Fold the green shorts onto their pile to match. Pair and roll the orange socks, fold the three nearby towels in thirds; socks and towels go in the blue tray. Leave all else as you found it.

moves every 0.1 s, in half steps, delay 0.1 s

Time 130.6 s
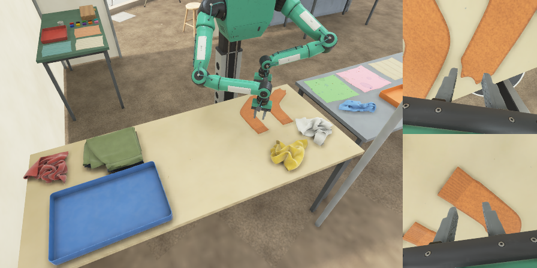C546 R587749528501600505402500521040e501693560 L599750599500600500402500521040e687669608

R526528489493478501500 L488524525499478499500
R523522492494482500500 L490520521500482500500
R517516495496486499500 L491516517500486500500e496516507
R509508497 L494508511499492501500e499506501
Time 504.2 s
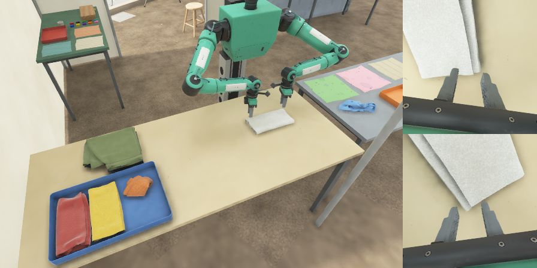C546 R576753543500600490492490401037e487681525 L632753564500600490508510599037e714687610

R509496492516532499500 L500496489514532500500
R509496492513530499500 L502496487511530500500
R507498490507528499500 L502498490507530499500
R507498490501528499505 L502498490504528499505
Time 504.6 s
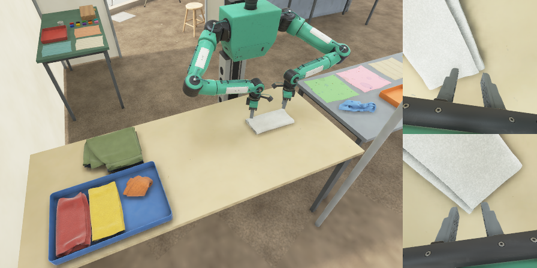C546 R577752540500600499472499404037e487683526 L632752561499600499528501596037e713684606

R507500493500530500500 L500500489501528499500
R507502493500530500500 L502502487500530500500
R509504492500532500500 L502504487499534501500
R507506490500534500500 L502506487499534501500e496486487
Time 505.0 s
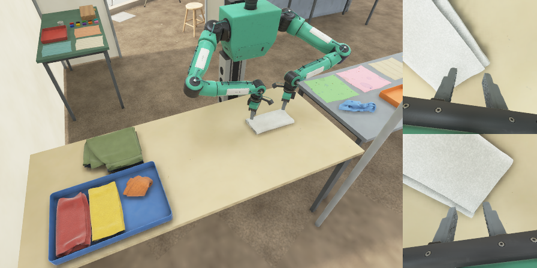C546 R579753538500600500449500414042e488685526 L632753558500600500552500585042e712682603

R507506490500536500500 L502506487499536499500e495488486
R507508490499536499500 L502506487499536499500e493492487
R507510490499536499500 L500508489500536500500
R507510490500536500506 L500510489500534500506
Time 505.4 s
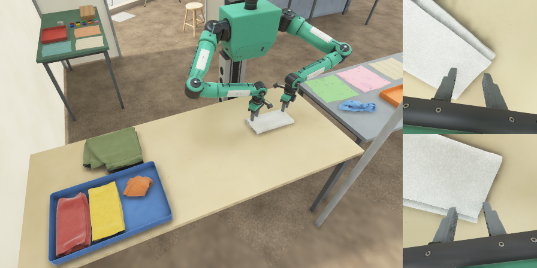C546 R581755536500600500430500429042e489688527 L633755555500600500571500571042e711680601

R509508492500534500500e508508500 L500510489500534500500
R507508493500532500500 L499510490500532500500
R506508494500530500500 L500508492499530501500
R504508496500526500500 L500506492499526501500
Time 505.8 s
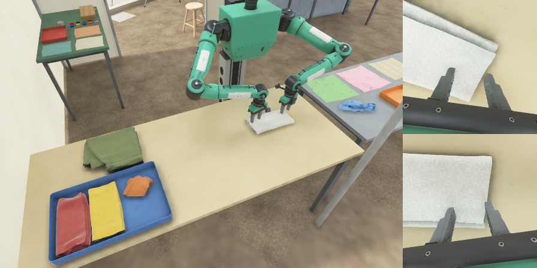C546 R582757534500600500414500449048e490690528 L633757553500600500586500551048e710680599

R504506496497522500500 L502506493500522500500
R504506496497518500500 L500506494500518500500
R503504497500512500500 L500504497500512500500
R500502500500508500500 L500500500500508500500
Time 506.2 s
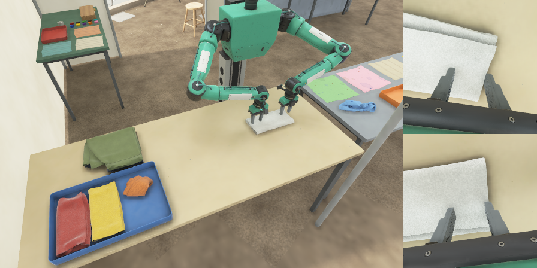C546 R583759532500600500407500463048e491692528 L633759551500600500593500537048e709680598

hold
hold
hold
R499516499 L500518500
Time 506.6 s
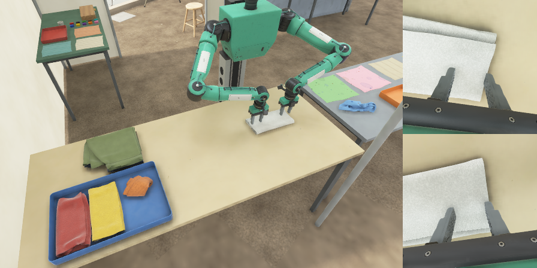C546 R583759532500600500406500466048e491692528 L633759551500600500594500534048e709679598

R500532497 L499534499
R499534499 L497534500
R500524500 L499524501
R500516503 L499516501
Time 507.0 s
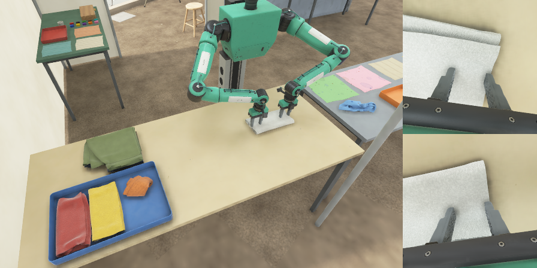C546 R583765532500600500406500465048e492695530 L633765551500600500594500535048e708683598

R499512501 L499512501
hold
R501510501501500501492 L499510501500500500492
hold
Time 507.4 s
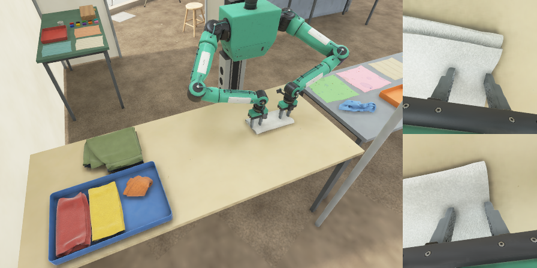C546 R583766532500600499406500465048e492695530 L633766550500600500594500535048e707683598

R500510503500500500492 L499510501500500500492
R500508503500500500500 L499508501
R500508503501500501492 L499510501501500499492
R503510503 L496510501
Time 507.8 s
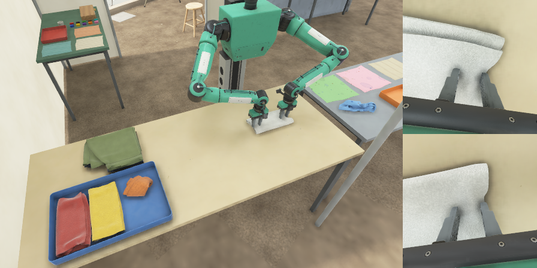C546 R585766532501600500406501465027e493696530 L631766550500600499594501534027e707684597

R501510501499500501490 L497508503501500499490
R503510503499500501490 L497510503501500499490
R500510503501500501490 L500510503501500499490
R500510503501500501490 L497510503501500499490
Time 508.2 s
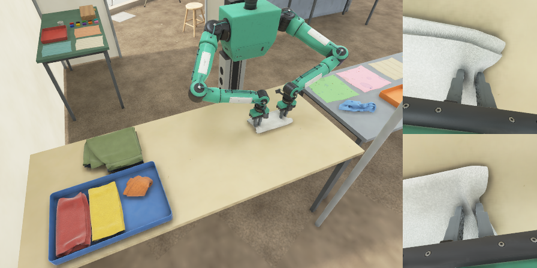C546 R586766532501600500406501465015e494696530 L630766550500600499594501534015e706684596

R500510503500500503493 L497510503501498499492
R503510503500500503493 L497510503501498499492
R503512503500500500493 L497512503501500499493
R501512504500500500493 L496510501501500499493
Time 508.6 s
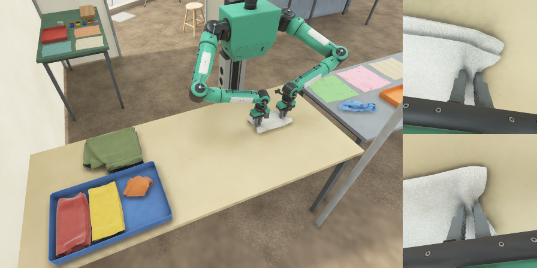C546 R587766533500600500406500465013e495696530 L630766549500600499594500535013e705684596

R501510504500500500494 L496510501501500501494
L499512501501500501500
hold
R501512504
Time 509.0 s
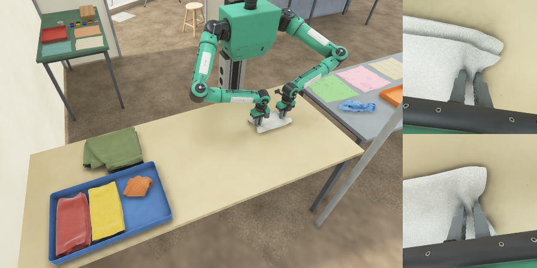C546 R587766533500600499406500465013e495696529 L629766549500600500594500534013e705684596

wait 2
R501498504e504492496 L499498501
R501482504 L499480501
R500462503 L499462501
R497444500 L500444503500498500500
